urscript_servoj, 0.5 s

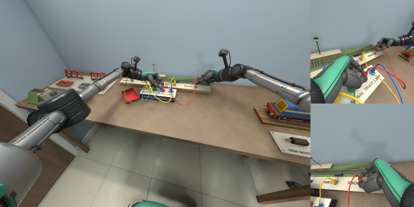R joints 92 25 -83 51 100 -34 45, 769 -67 74, 6 76 -65, 98 -17 -11, 2, tips 11 35 124, 16 58 126, 7 44 65, -10 42 58, -21 41 52. L joints 84 30 -68 41 128 -63 -12, 687 136 63, -31 -72 -62, -92 38 2, 0, tips 18 -38 124, 16 -58 126, 7 -45 64, -10 -43 57, -22 -42 52. Torso joints 169. Base. Head 15 31. Camera 182 23 416, 70 22 -68, 25 -97 -6
servoj([1.6037, 0.4396, -1.4487, 0.8864, 1.7395, -0.5872, 0.7780]) # right
rq_move(251) # right
set_thumb([0.011, 0.035, 0.124]) # right
set_index([0.016, 0.058, 0.126]) # right
set_middle([0.007, 0.044, 0.065]) # right
set_ring([-0.010, 0.042, 0.058]) # right
set_little([-0.021, 0.041, 0.052]) # right
servoj([1.4686, 0.5303, -1.1789, 0.7204, 2.2301, -1.0993, -0.2120]) # left
rq_move(255) # left
set_thumb([0.018, -0.038, 0.124]) # left
set_index([0.016, -0.058, 0.126]) # left
set_middle([0.007, -0.045, 0.064]) # left
set_ring([-0.010, -0.043, 0.057]) # left
set_little([-0.022, -0.042, 0.052]) # left
set_torso([0.169])
set_base([0.000, 0.000, 0.0000])
set_head([0.2573, 0.5382])

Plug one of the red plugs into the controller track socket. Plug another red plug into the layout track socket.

servoj([1.6034, 0.4373, -1.4477, 0.8822, 1.7411, -0.5884, 0.7748]) # right
rq_move(255) # right
set_thumb([0.013, 0.043, 0.122]) # right
set_index([0.017, 0.050, 0.124]) # right
set_middle([0.007, 0.045, 0.064]) # right
set_ring([-0.010, 0.042, 0.057]) # right
servoj([1.4845, 0.5345, -1.1766, 0.7403, 2.2173, -1.1056, -0.1784]) # left
rq_move(231) # left
set_thumb([0.015, -0.029, 0.124]) # left
set_index([0.015, -0.063, 0.125]) # left
set_middle([0.006, -0.043, 0.074]) # left
set_ring([-0.010, -0.040, 0.065]) # left
set_little([-0.021, -0.040, 0.058]) # left
set_base([0.000, 0.000, 0.0001])
